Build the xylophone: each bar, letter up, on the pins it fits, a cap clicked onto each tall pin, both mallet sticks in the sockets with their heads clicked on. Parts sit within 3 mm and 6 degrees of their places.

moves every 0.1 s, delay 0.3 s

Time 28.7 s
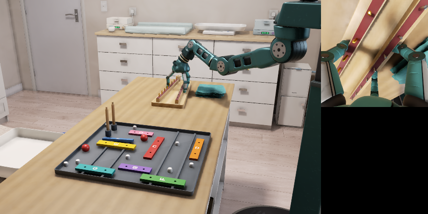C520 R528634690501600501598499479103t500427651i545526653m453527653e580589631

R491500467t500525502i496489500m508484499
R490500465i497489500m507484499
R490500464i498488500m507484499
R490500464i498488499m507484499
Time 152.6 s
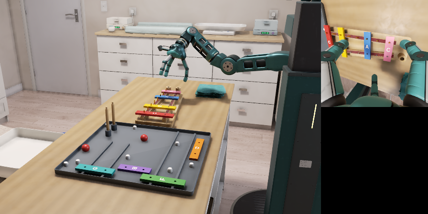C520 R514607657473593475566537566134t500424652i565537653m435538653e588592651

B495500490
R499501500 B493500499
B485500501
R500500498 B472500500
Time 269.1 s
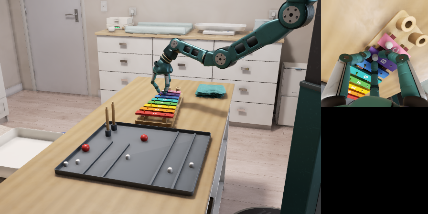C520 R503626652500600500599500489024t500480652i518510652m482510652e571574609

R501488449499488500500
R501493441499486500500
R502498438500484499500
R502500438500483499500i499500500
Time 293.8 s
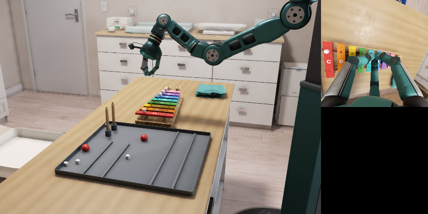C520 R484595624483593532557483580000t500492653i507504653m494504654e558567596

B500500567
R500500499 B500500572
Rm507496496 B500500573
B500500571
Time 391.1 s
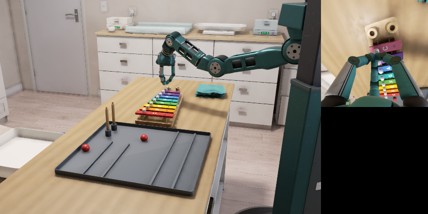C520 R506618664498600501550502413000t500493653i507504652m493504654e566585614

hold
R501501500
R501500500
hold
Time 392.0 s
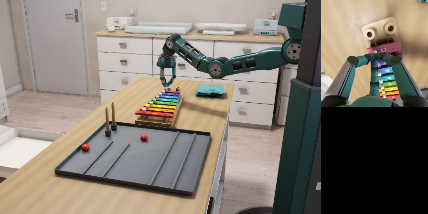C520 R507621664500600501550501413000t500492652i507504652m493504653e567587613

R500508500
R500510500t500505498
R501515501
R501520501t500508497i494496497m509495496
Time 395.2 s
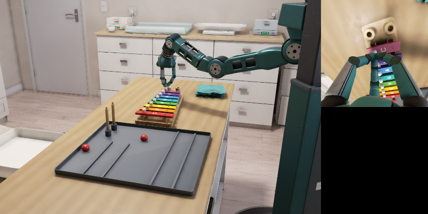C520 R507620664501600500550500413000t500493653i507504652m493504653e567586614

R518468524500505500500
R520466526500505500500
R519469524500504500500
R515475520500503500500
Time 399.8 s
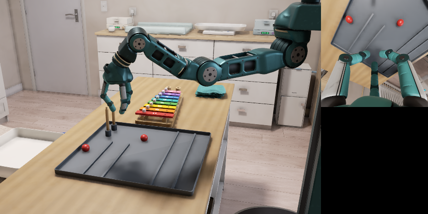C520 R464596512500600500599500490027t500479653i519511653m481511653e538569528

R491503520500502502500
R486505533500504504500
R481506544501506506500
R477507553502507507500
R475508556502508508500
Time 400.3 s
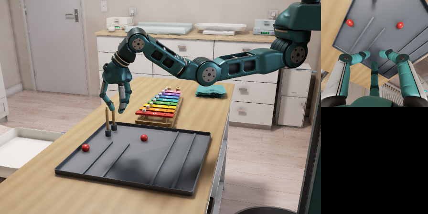C520 R463597516499600500599501488027t500479653i519511653m481511653e537569531

R477509553501507507500
R481509545501506506500
R487507530
R493507517501501502500
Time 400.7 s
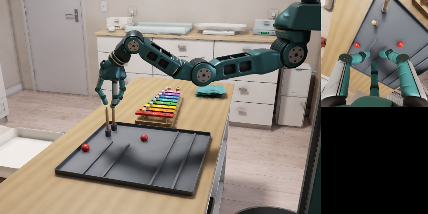C520 R453600538489599503597511479027t500479653i519511653m481511653e535573541

R496504507
R498502503
hold
R500500501
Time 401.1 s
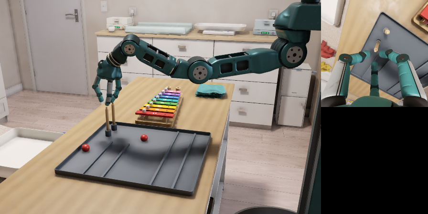C520 R447603552484599504595517473027t500479653i519511653m481511653e535573549

hold
hold
R500503500500501498500
R500505501499501497500
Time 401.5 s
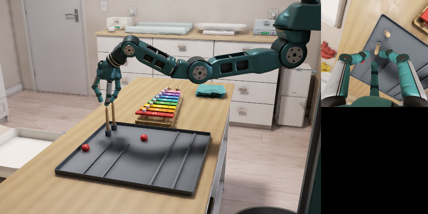C520 R446604553483599505595517474027t500479653i519511653m481511653e534573549

R499505502498500496500
R499506502498500495500
R500508501499500496500
R501510500
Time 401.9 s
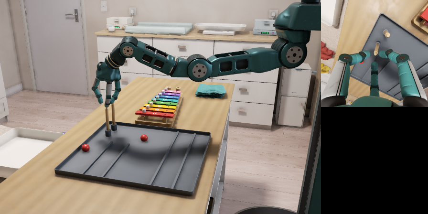C520 R446605553487599504595514473027t500479653i519511653m481511653e534571549

R501512500500500499500
R500512500
R499511500
R500512500
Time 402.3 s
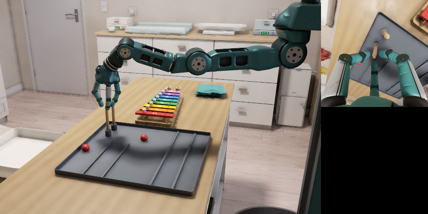C520 R447609554491600503596509473027t500479653i519511653m481511653e533565550

R500509500
R500506500
R500503500
hold
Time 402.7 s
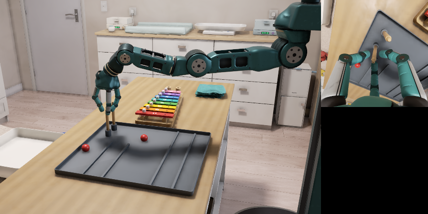C520 R447614554492600503596508472027t500479653i519511653m481511653e533567550

R500500500
Rt500504500i497498500m503499500
Rt500506500i495497500m504497500
Rt500506500m505497500
Rt500506500i495497500m505497500
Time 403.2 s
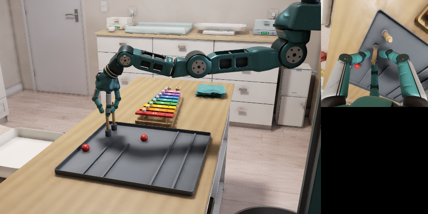C520 R446615554492600503596509472027t500479653i519511653m481511653e534568550

Rt500506500i495497500m505497500
Rt500506500i495497500m505497500
Rt500506500i495497500m505497500
Rt500503498i496498498m504498498
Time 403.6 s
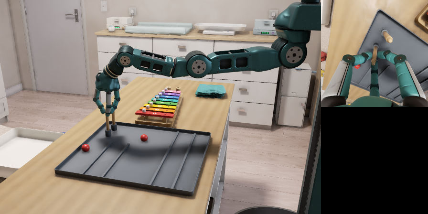C520 R446615554492600503596509472015t500485653i514508653m486508653e534568550

Rt500508495i490494493m510494493
Rt500512492i484491489m516491489
Rt500513493i483490489m517490489
hold
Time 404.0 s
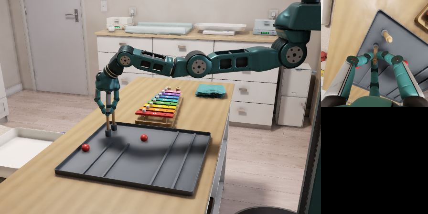C520 R446615554492600503596509472008t500489654i512507654m488507654e534567550

hold
R500491500
R500483501
R502477503
R504475508500501500500
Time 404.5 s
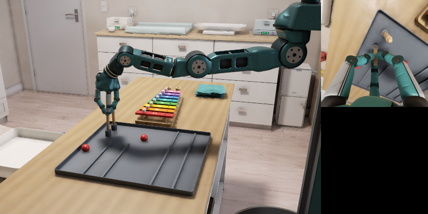C520 R447615554492600503596508472006t500491652i511506652m489506652e534568550

R510475520501504501500
R518476533502507501500
R525479544502509501500
R528480550503510501500
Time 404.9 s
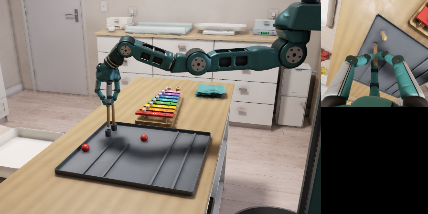C520 R448605556491600503595509471006t500491652i511506652m489506652e533565551

R529485554504512501500
R530489554504513501500
R530494555504513501500
R530498555504513501500
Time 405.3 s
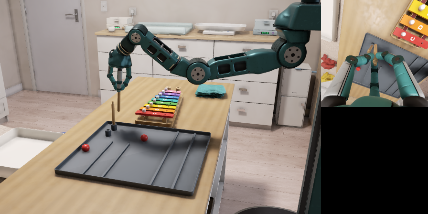C520 R458596575489599508590513459006t500491652i511506652m489506652e535576558

R530500555505514500500
R530500555505514500500
R529500554505514501500
R529500554505514500500
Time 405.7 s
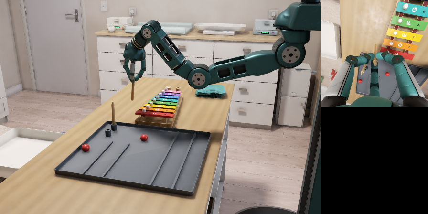C520 R471594599489598516580518443006t500491652i511506652m489506652e539584569

R530500554505514500500
R530500554505514500500
R529500554505513500500
R529500555504513499500t500511494i483492489m517492489
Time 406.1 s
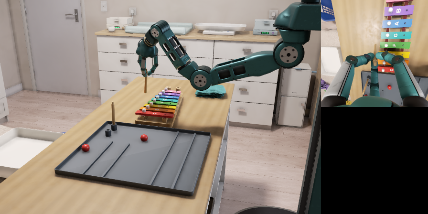C520 R485594623493597524566523429006t500491652i511506652m489506652e543589579

R529502555504512499500i483492489m517492489
R528504553504511500500i483492490m517492490
R525508546504509500500i483492490m517492490
R521511538503507499500i483492490m517492490
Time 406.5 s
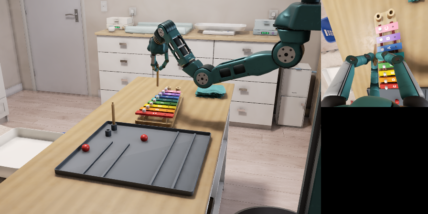C520 R498594647499595531551527419006t500491652i511506652m489506652e548590590

R514513524502504499500i483492490m517492490
R507511512i483492490m517492490
R502508505i483492490m517492490
Ri483492490m517492490
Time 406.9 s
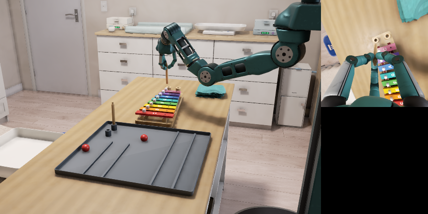C520 R508597666504594535541531414006t500491652i511506652m489506652e554591600

R500501500i483492490m517492490
R501501500i483492490m517492490
Ri483492490m517492490
R500500500i483492490m517492490
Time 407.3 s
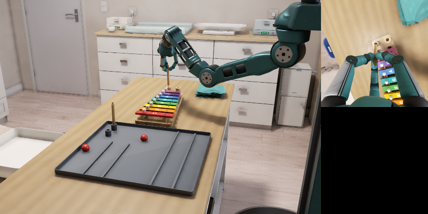C520 R509600668504593536541531414006t500491652i511506652m489506652e556593601

Ri483492490m517492490
Ri483492490m517492490
Ri483492490m517492490
R500501502i483492490m517492490
R500502505500500499500i483492490m518492490
R500502506i483492490m518492490
R499502506i482492490m518492490
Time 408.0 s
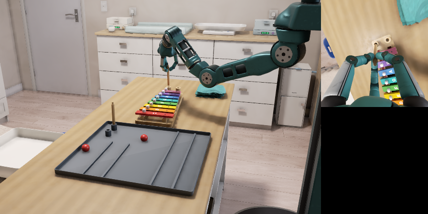C520 R509601668504593536541531414006t500491652i511506652m489506652e556593601

R499502503i482493490m518492489
R500502499i482493489m518492489
R500503497i482493489m518492489
R499503497i482493489m518492489
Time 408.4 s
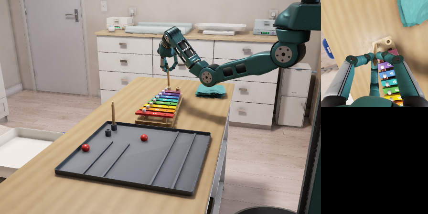C520 R509602670505593536541531414006t500491652i511506652m489506652e556592602

R499502497i482493489m518492489
R500502497i482493489m518493489
R500502498498501500500i482493490m518493489
R500501501496500500500i482493490m518493490
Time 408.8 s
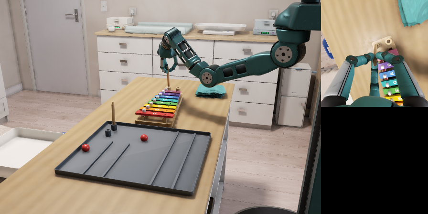C520 R509603669505593536541531414006t500491652i511506652m489506652e556593601

R501499508492500501500i482493490m518493490
R502499513488500502500i482493489m518493489
R503499516486500502500i482493489m518493489
R503501516486500503500i482493489m518493489
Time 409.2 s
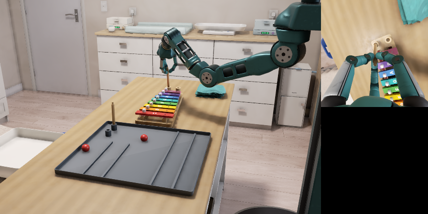C520 R509603669505594533541529413006t500491652i511506652m489506652e556592602

R502502514488500503500i482493489m518493489
R502503511491500502500i482493490m518493490
R502502506495500501500i482493490m518493490
Ri482493490m518493490
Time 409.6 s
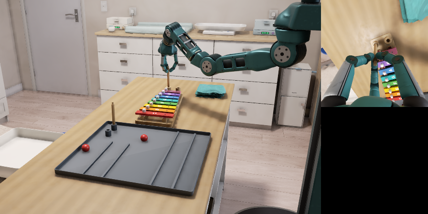C520 R510604674502599514540512409006t500491652i511506652m489506652e558581610

Ri482493489m518493489
Ri482493489m518493489
Ri482493489m518493489
R500503500i482493490m518493490
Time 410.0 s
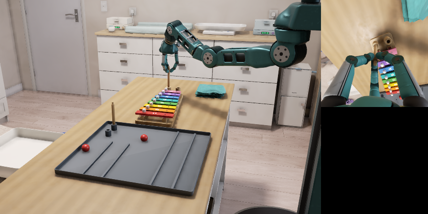C520 R511605677500600505540505408006t500491652i511506652m489506652e560574614

R500507500i482493490m518493490
R500511500i482493490m518493490
R500512500i482493489m518493489
R500510500i482493489m518493489
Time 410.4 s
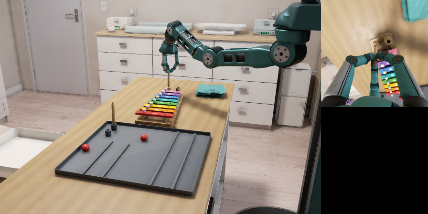C520 R511606677500600506540505408006t500491652i511506652m489506652e560575614

R500507500i482493489m518493489
Ri482493490m518493490
Ri482493490m518493490
Rt500510495i482493490m518493490
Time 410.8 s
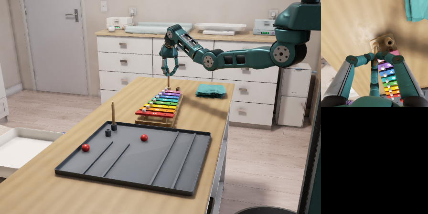C520 R511610677500600506540505408006t500491652i511506652m489506652e560578614

Ri482493489m518493489
Rt500508496i485495492m515494492
Rt500503498i494498497m506498497
Rt500499500i501500500m499500500
Rt500499500
Rt500498500i501501500m499501500
Rt500498500i502501500m498501500
Rt500494500i504502500m496502500
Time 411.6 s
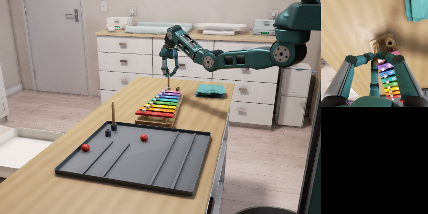C520 R511611677500600506540505408009t500489652i512507653m488507653e560578614

Rt500494500i505503500m495503500
Rt500495500i503501500m498501500
hold
hold
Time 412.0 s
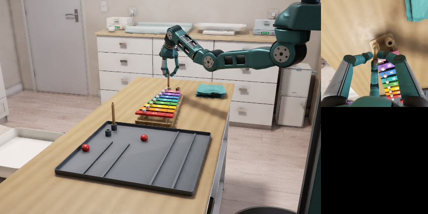C520 R511611677500600506540505408016t500485652i515508653m485508653e560578614

hold
hold
hold
R499492498
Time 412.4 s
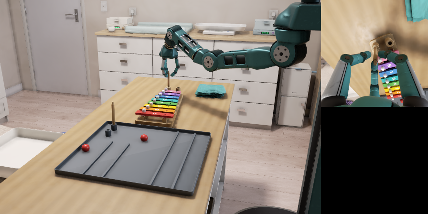C520 R511611677500600506540505408021t500482652i517510653m484509653e560578614

R497484494t500497500i502501500m497502500
R491479484500499500500
R485479472500497500500
R477485459500495500500
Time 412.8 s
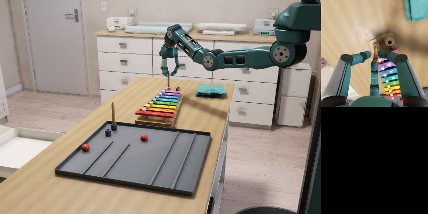C520 R510608677500600506540505408021t500482652i517510653m484509652e560578614

R473493451500493500500
R471498447500492500500
R472500447500492500500
R472501447500491501500
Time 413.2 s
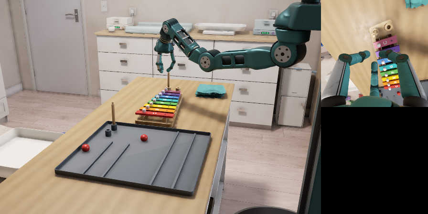C520 R502601663499600506545506411026t500479652i518511653m481511653e555577609

R472501447500490501500
R471501447500490500500
R471500448499490500500
R471500448499489501500
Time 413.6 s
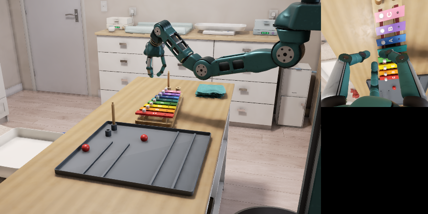C520 R490601640498600507556507418026t500479652i518511653m481511653e548583596

R472500448500489501500
R472501447500490501500
R471500447500490501500
R472500447500490501500
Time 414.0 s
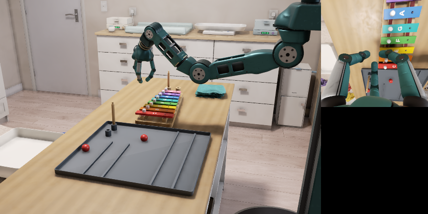C520 R477601617496600506568507427026t500479652i518511653m481511653e543583584

R472500448500491501500
R472501448500492501500
R472501450499492501500
R476502455499493501500
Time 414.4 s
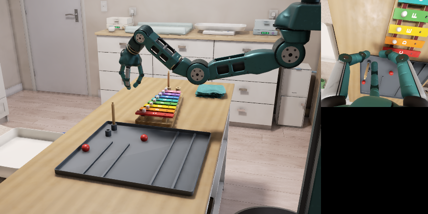C520 R465601594494600506578508438026t500479652i519511653m481511653e538580571

R481502464500495501500
R487503476
R492504487500499501500
R496503494
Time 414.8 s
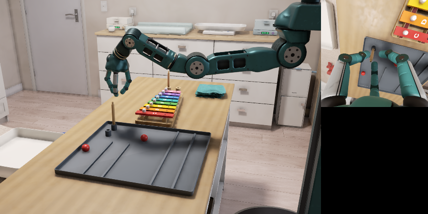C520 R453602574493600505585508447026t500479652i519511653m481511653e534571560

R498501497
R499500499
hold
hold
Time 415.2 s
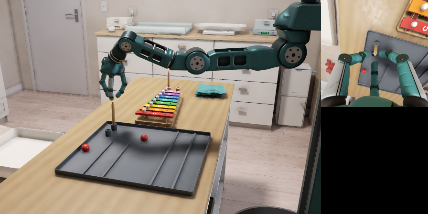C520 R450604568493600505585509449026t500479652i519511653m481511653e533565556

hold
R500504500
R500508500
R500511499
R500512499
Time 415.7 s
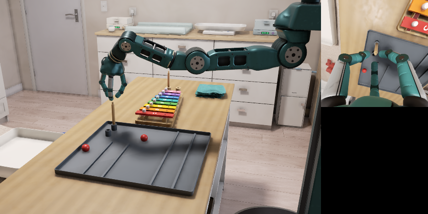C520 R450604568492600505585509449026t500479652i519511653m481511653e533565555

R500513500
R500513500
R500513500
R501513500
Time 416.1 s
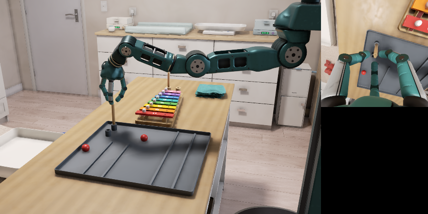C520 R450609568493600505585509449026t500479652i519511653m481511653e534568555

R500510500
R500506500
R500503500
hold
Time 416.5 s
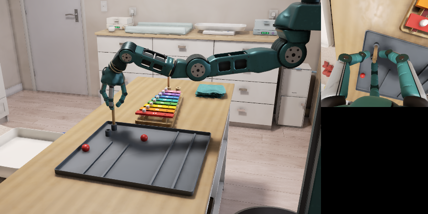C520 R450614568493600505585509449026t500479652i519511653m481511653e534572555

hold
Rt500503500i497498500m503499500
Rt500505500i495497500m504497500
hold
Rt500505500i495497500m505497500
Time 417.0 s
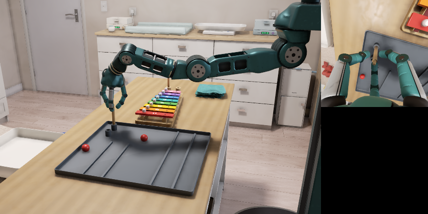C520 R450615568492600505585509449026t500479652i518511653m481511653e534573555

Rt500505500i495497500m505497500
Rt500505500i495497500m505497500
Rt500505500i495497500m505497500
Rt500501500i498499499m502499499
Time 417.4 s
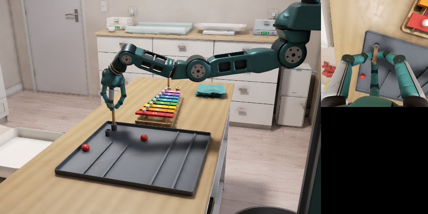C520 R450615568492600505585509449014t500485652i513508653m486508653e534573555

Rt500505497i492495495m508495495
Rt500510494i486492491m514492491
Rt500513493i483490489m517490489
Rm516491490
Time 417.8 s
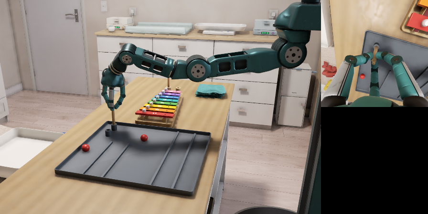C520 R450615568492600505585509449009t500487653i511506654m488507653e534573555

hold
hold
R500491500
R500482501
R502476503
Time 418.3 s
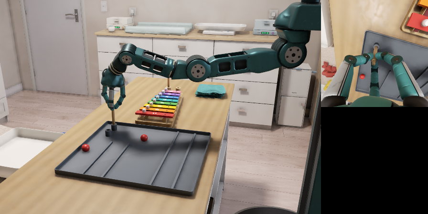C520 R450615568492600505585509449006t500489652i510505652m490506652e534573555

R506475508500502500500
R514474521501505500500
R523475534503508500500
R530478544504510499500
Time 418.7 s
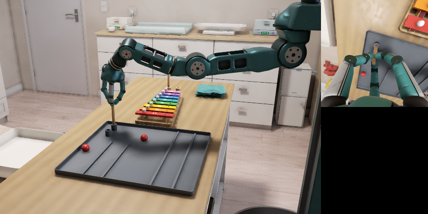C520 R451609568492600505585509449006t500489652i510505652m490506652e534570556

R533481549504512499500
R535486551504513499500
R536491552505514499500
R536495553505515498500
